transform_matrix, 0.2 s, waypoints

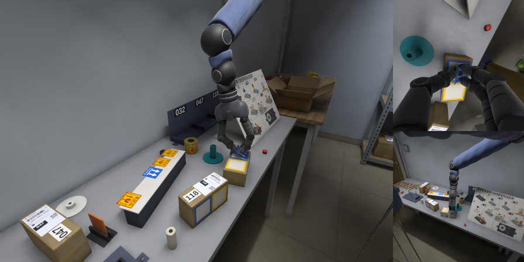R 532 -291 89, -24 0 -97, -97 -5 24, 9, tips 0 -17 177, 15 15 178, -15 14 178. Base. Camera 487 318 458, 28 -85 -45, -95 -30 -3
matrix: 0.046 -0.970 -0.240 0.532 -0.999 -0.048 0.005 -0.291 -0.016 0.239 -0.971 0.089; gripper: 0.009; thumb: 0.000 -0.017 0.177; index: 0.015 0.015 0.178; middle: -0.015 0.014 0.178
base: 0.000 0.000 0.000

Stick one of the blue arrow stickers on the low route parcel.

matrix: 0.058 -0.995 0.077 0.528 -0.998 -0.058 0.009 -0.291 -0.004 -0.078 -0.997 0.083; gripper: 0.010; thumb: 0.000 -0.017 0.176; index: 0.015 0.014 0.178
